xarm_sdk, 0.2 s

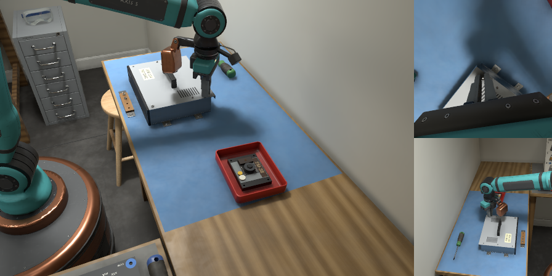R 640 -256 70, 0 0 -100, -74 -67 0, 8. Camera 195 -957 633, 40 62 -67, 85 -52 3
arm.set_servo_cartesian([640.4, -256.3, 70.4, -180.0, 0.0, -48.0])
arm.set_gripper_position(61)

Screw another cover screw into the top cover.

arm.set_servo_cartesian([639.9, -256.7, 70.1, -180.0, 0.1, -83.0])
arm.set_gripper_position(2)
